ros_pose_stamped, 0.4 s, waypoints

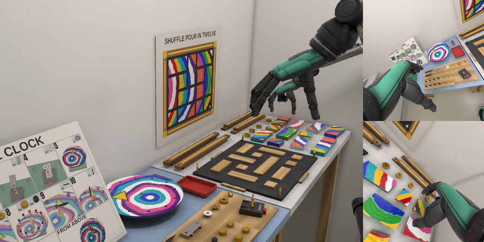R 404 -568 86, -4 -9 -100, 96 -27 -1, 78, tips 15 -1 124, 24 91 126, 6 95 125, -10 40 66, -22 39 60. L 377 309 337, 0 0 -100, -100 0 0, 96, tips 15 12 123, 21 -106 124, 4 -106 125, -13 -107 122, -28 -104 102. Base. Camera 364 1119 574, 26 -91 -32, -96 -28 1
right_pose: {position: {x: 0.4037, y: -0.5678, z: 0.0860}, orientation: {x: 0.797, y: 0.602, z: -0.043, w: 0.025}}
right_gripper: {position: 0.0783}
right_thumb: {thumb_x: 0.0152, thumb_y: -0.0006, thumb_z: 0.1243}
right_index: {index_x: 0.0236, index_y: 0.0906, index_z: 0.1256}
right_middle: {middle_x: 0.0060, middle_y: 0.0947, middle_z: 0.1253}
right_ring: {ring_x: -0.0102, ring_y: 0.0397, ring_z: 0.0665}
right_little: {little_x: -0.0217, little_y: 0.0387, little_z: 0.0597}
left_pose: {position: {x: 0.3767, y: 0.3088, z: 0.3368}, orientation: {x: -0.707, y: 0.707, z: 0.000, w: 0.000}}
left_gripper: {position: 0.0960}
left_thumb: {thumb_x: 0.0150, thumb_y: 0.0120, thumb_z: 0.1231}
left_index: {index_x: 0.0211, index_y: -0.1057, index_z: 0.1242}
left_middle: {middle_x: 0.0040, middle_y: -0.1062, middle_z: 0.1253}
left_ring: {ring_x: -0.0125, ring_y: -0.1069, ring_z: 0.1215}
left_little: {little_x: -0.0282, little_y: -0.1044, little_z: 0.1022}
base: {forward: 0.0000, left: 0.0000, turn_left: 0.000}

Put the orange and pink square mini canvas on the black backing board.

right_pose: {position: {x: 0.3987, y: -0.6639, z: 0.0516}, orientation: {x: 0.800, y: 0.598, z: -0.040, w: 0.031}}
right_gripper: {position: 0.0588}
right_thumb: {thumb_x: 0.0152, thumb_y: 0.0106, thumb_z: 0.1243}
right_index: {index_x: 0.0236, index_y: 0.0834, index_z: 0.1255}
right_middle: {middle_x: 0.0060, middle_y: 0.0824, middle_z: 0.1253}
right_ring: {ring_x: -0.0104, ring_y: 0.0399, ring_z: 0.0670}
right_little: {little_x: -0.0212, little_y: 0.0388, little_z: 0.0594}
left_pose: {position: {x: 0.3768, y: 0.3087, z: 0.3366}, orientation: {x: -0.707, y: 0.707, z: 0.001, w: 0.000}}
